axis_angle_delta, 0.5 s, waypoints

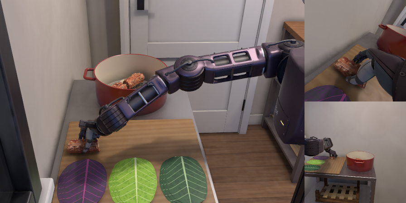R 698 -47 36, 40 14 -91, 32 -95 0, 43, tips 12 11 105, 21 67 105, 5 66 105, -8 34 51, -18 33 46. Base. Camera 449 800 763, 3 -84 -55, -100 -5 2

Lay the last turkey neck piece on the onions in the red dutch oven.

position: -0.7 -1.4 5.8; rotation: 0.01 0.04 1.00 4.2; gripper: 2.9; thumb: 0.0 0.8 -0.1; index: -0.1 -0.7 -0.1; middle: 0.0 -0.4 -0.1; ring: 0.0 0.1 -0.3; little: 0.0 0.1 -0.3
base: 0.0 0.0 0.0
